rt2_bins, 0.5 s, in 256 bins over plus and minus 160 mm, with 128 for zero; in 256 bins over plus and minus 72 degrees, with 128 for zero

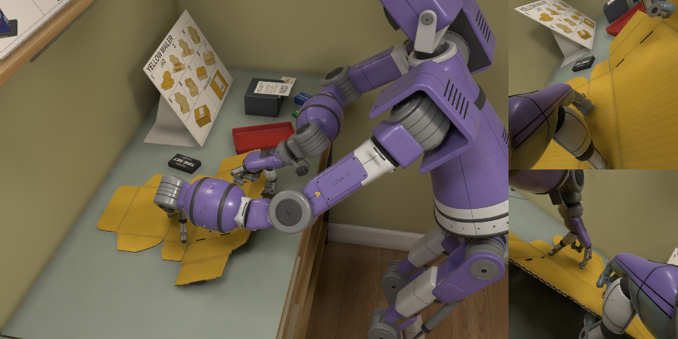R 450 138 902, 25 5 -97, 95 20 26, 28, tips 16 17 107, 16 77 107, 6 44 75, -10 40 66. L 602 253 836, 2 -2 -100, -55 84 -3, 94, tips 15 8 124, 23 -102 125, 7 -100 126, -10 -40 66. Base. Camera -61 1258 1921, 32 -72 -61, -92 -38 -4

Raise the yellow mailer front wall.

0 111 124 78 131 115 128 181 128 128 128 128 128 128 128 128 128 128 128 128 128 128 128 128 128 128 1 129 128 128 128 128 128 127 126 127 128 128 128 128 128 128
